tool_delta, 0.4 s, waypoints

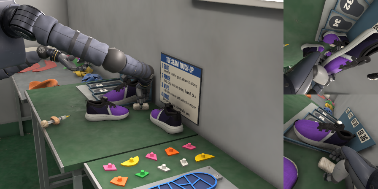R -6 610 1549, 0 100 0, -13 0 99, 56, tips 15 11 125, 21 82 125, 4 82 125, -12 83 121, -28 85 109. L -276 390 1596, 93 -35 -12, -33 -93 13, 20, tips 14 -30 123, 20 -66 125, 3 -63 125, -12 -58 120, -28 -88 110. Base. Camera 1504, 0 34 94, 100 0 0

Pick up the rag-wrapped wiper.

R500500510500500500501t500500500i500500500m500500500r500500500l500500500 L499500500500500500485t495475490i501518493m501512495r500504498l500500500 B500500501
